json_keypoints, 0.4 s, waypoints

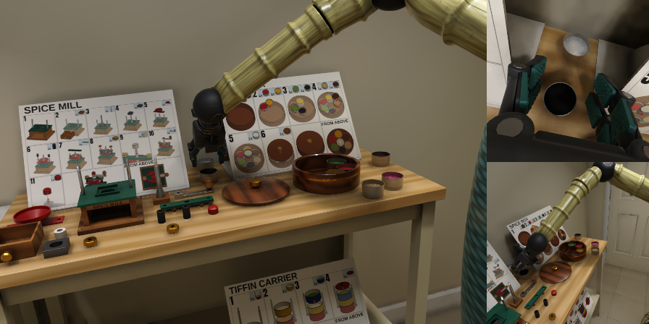R 964 -40 79, 62 -27 -74, -41 -91 -1, 66. Camera -13 548 426, 77 -56 -31, -61 -79 -7
{"arm": {"points": [889.6, -8.0, 167.5, 981.4, -0.7, 79.3, 946.1, -79.3, 78.2]}}

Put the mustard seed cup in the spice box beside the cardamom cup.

{"arm": {"points": [888.4, -6.4, 147.0, 980.2, 0.9, 58.8, 944.9, -77.8, 57.7]}}
